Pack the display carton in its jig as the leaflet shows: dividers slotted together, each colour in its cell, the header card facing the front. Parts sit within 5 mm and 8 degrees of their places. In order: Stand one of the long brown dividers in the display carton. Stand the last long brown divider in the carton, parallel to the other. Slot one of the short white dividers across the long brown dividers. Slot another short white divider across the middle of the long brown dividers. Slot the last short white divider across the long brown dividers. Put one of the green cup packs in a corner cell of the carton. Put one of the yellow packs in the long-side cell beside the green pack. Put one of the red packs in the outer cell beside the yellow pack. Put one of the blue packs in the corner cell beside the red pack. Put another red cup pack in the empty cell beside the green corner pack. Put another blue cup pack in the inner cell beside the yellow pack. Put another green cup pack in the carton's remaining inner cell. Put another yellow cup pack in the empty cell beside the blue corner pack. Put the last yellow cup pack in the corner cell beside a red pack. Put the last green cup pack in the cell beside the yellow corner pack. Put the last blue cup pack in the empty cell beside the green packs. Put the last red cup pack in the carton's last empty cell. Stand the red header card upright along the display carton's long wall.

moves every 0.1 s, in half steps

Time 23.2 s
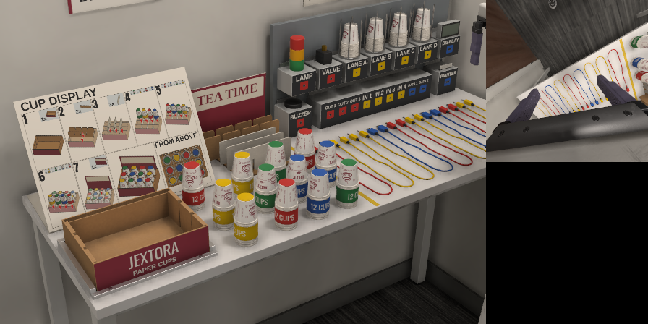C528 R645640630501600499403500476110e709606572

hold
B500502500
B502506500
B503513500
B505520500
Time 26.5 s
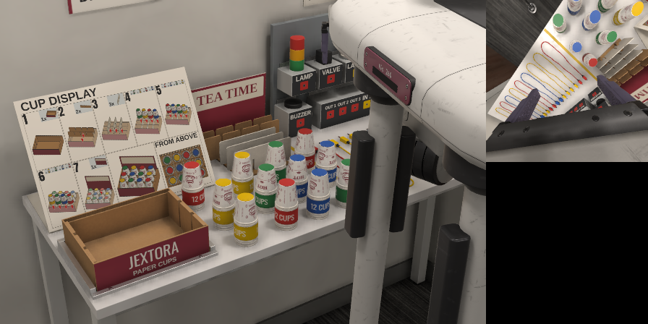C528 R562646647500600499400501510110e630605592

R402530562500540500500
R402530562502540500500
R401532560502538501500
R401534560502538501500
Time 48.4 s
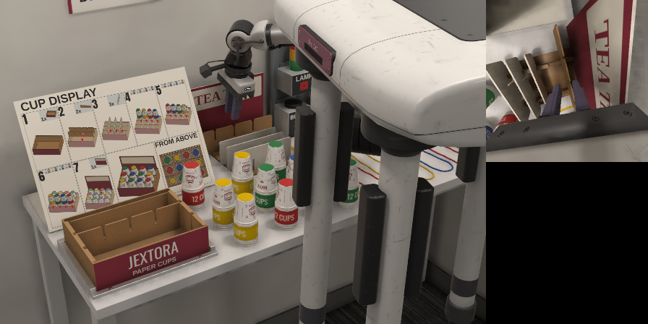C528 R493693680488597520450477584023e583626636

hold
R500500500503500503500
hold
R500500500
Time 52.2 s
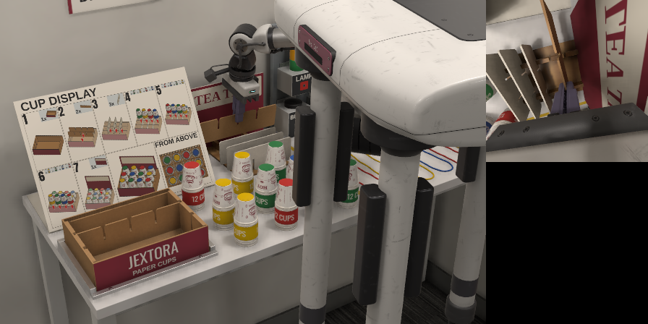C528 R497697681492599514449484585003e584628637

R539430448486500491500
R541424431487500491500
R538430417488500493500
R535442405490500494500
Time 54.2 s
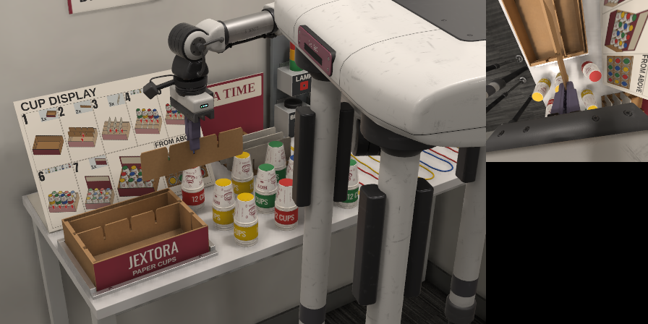C528 R472672587500600500449500586002e548614635

R431518409
R432526413
R431532416
R434540421
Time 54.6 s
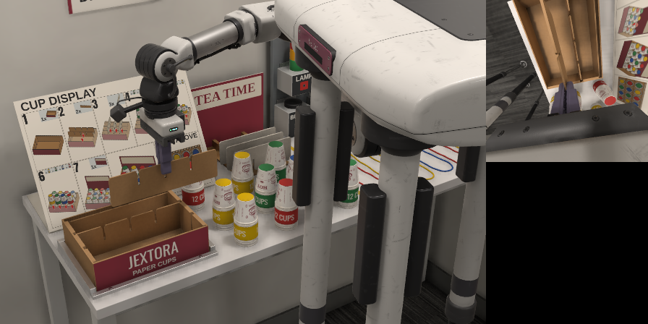C528 R458677570501600501449500586002e526613628

R440542430498500500500
R455538449
R470528468
R486516485
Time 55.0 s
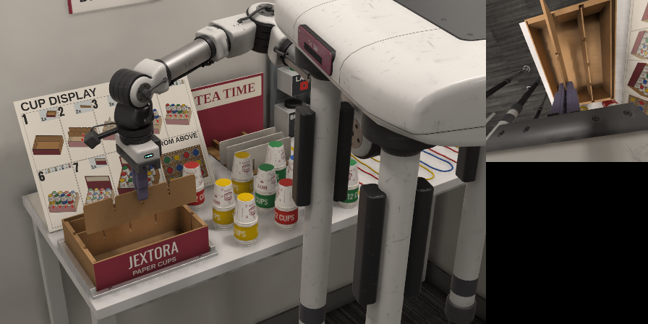C528 R448684559501600500449500586002e512617621

hold
hold
hold
R496514501
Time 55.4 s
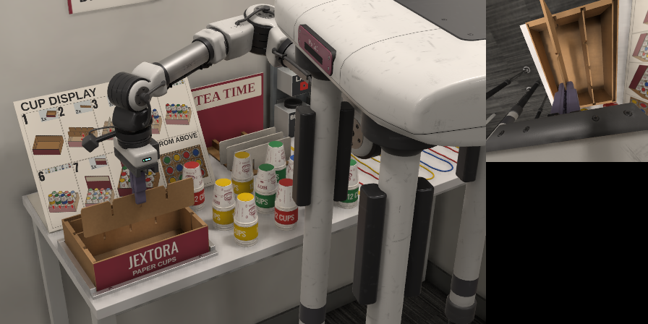C528 R447685558500600500449500586002e511617621

R494528499
R496540499
R498542500
R500550500
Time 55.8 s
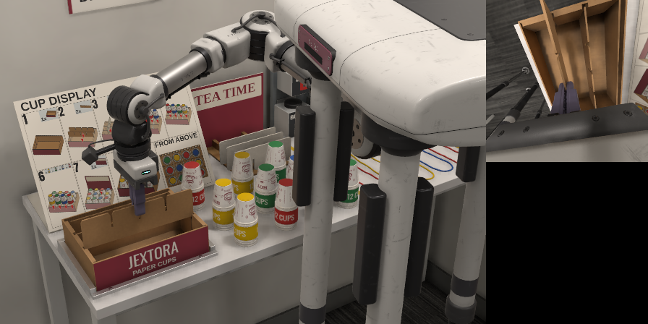C528 R446693558500600500449500586002e510621621

R500558500
R500560500
R500554500
R502542500
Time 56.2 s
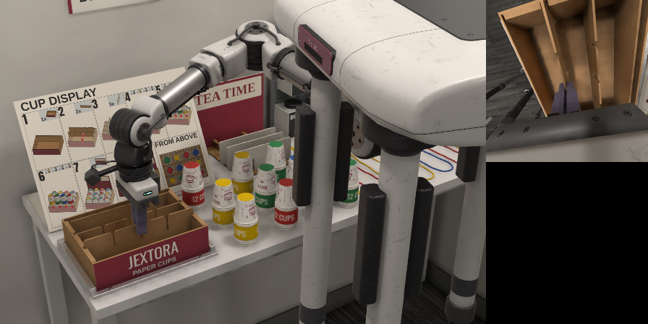C528 R446705558500600500449500586002e508626621

R502530500500500500520
R500516500
hold
R500500500
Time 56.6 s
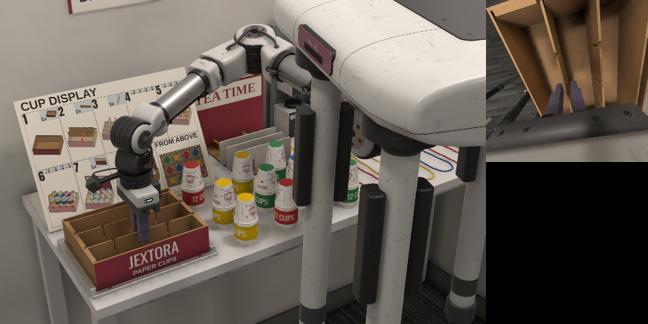C528 R446707558500600500449500586022e507628621

hold
hold
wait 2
R500482500
R500462502
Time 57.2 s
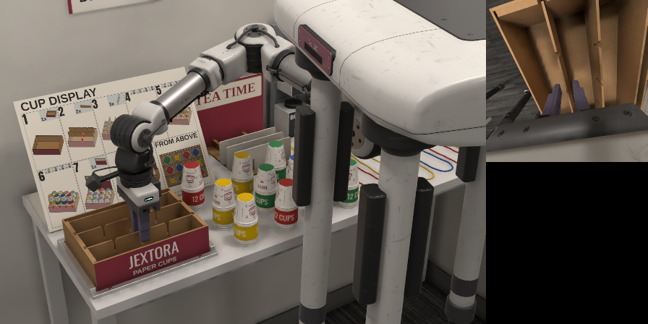C528 R446705558500600500449500586022e508628621

R507436513
R519420528
R535422553
R549436575
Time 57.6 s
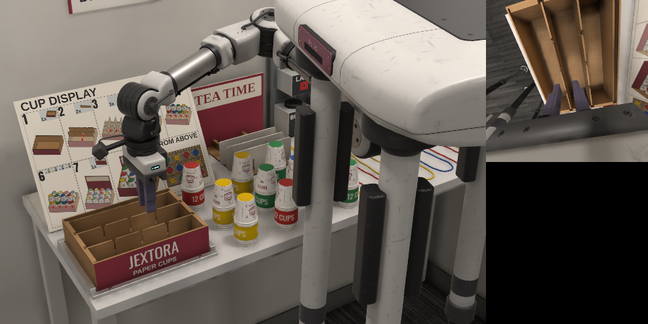C528 R452691565500600500449500586022e515620624

R556456589502500500500
R558470597
R560484599
R561490601500500500500
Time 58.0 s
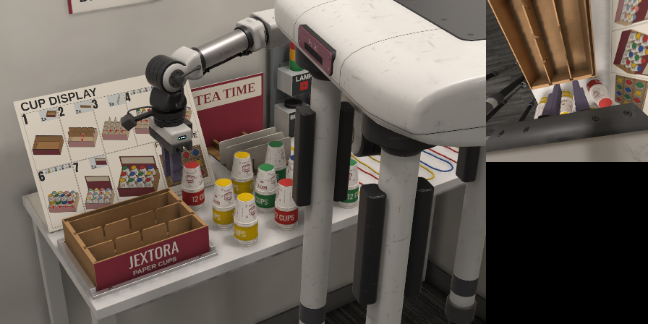C528 R462685582500600500449500586022e536617633

R561496601
R561500601e606516522
R561504601
R561506601
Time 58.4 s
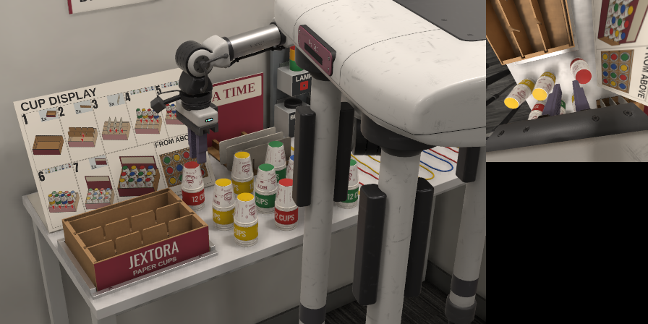C528 R476685605500600500449500586022e558619637

R561508601
R561510601
R559512601
R559514601
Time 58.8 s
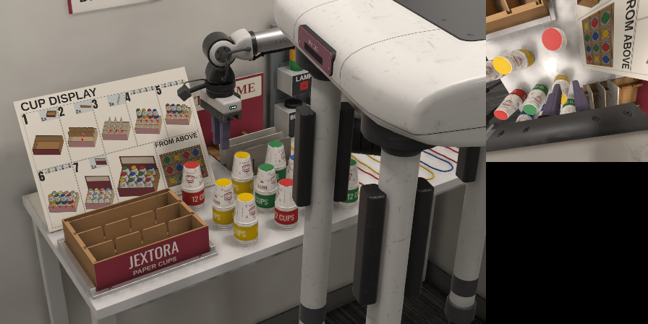C528 R489687625500600500449500586022e576622637

R561516601502500500500
R560516599
R558518595
R552518588
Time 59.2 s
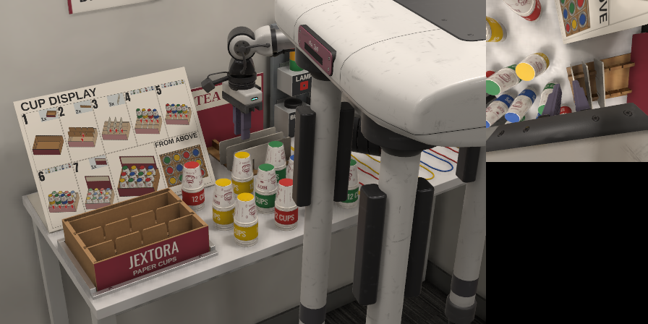C528 R501691644500600500449500586022e589625634

R541518570
R528512547
R514506523
R504502509
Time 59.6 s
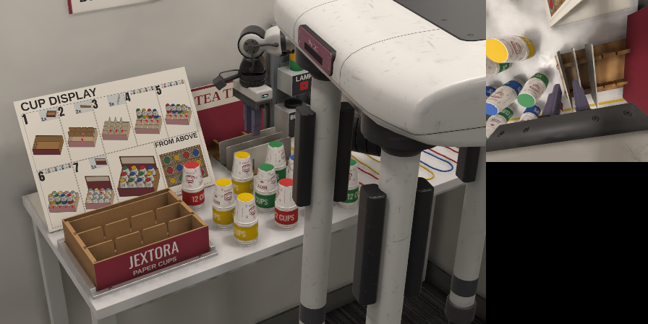C528 R506693652500600500449500586022e594628633

hold
hold
hold
R508510500
R516524500
